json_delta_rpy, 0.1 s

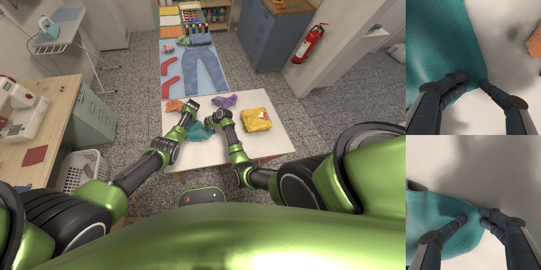R 551 -130 839, 2 1 -100, -39 -92 -2, 20, tips 0 -19 146, 12 17 147, -12 18 146. L 676 -32 839, 0 -5 -100, 100 6 0, 20, tips 0 19 145, 12 -19 146, -12 -18 147. Base. Head -9 63. Camera 95 -11 1697, 45 -7 -89, -15 -99 0

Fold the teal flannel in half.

{"right": {"grip": 0.09, "thumb": {"thumb_x": 0.0, "thumb_y": 0.9, "thumb_z": 0.0}, "index": {"index_x": 0.0, "index_y": -2.2, "index_z": -0.3}, "middle": {"middle_x": 0.0, "middle_y": -1.6, "middle_z": -0.4}}, "left": {"grip": 0.09, "middle": {"middle_x": 0.0, "middle_y": 1.3, "middle_z": 0.0}}}
